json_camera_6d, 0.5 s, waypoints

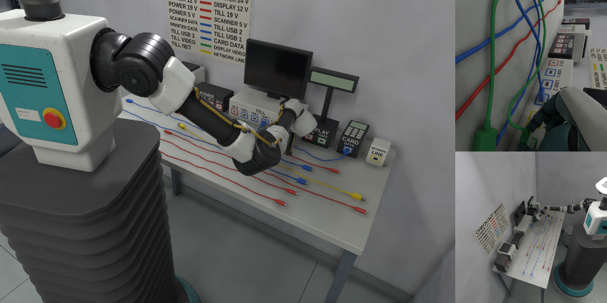R 225 -81 1241, 37 16 91, -85 -33 41, 7, tips 15 32 124, 15 62 125, 7 45 62, -10 43 56, -22 42 51. Base. Camera 695, 3 -81 -59
{"arm": {"position": [0.225, -0.081, 1.241], "rotation": [-0.369, 0.929, -0.015, -0.852, -0.331, 0.406], "gripper": 0.007, "thumb": [0.015, 0.032, 0.124], "index": [0.015, 0.062, 0.125], "middle": [0.007, 0.045, 0.062], "ring": [-0.010, 0.043, 0.056], "little": [-0.022, 0.042, 0.051]}, "base": [0.000, 0.000, 0.000]}

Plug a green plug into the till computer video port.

{"arm": {"position": [0.222, -0.079, 1.237], "rotation": [-0.369, 0.929, -0.015, -0.852, -0.331, 0.406], "gripper": 0.000, "thumb": [0.015, 0.038, 0.122], "index": [0.016, 0.056, 0.123], "middle": [0.007, 0.045, 0.063], "ring": [-0.010, 0.044, 0.056], "little": [-0.021, 0.041, 0.052]}, "base": [0.000, 0.000, 0.000]}
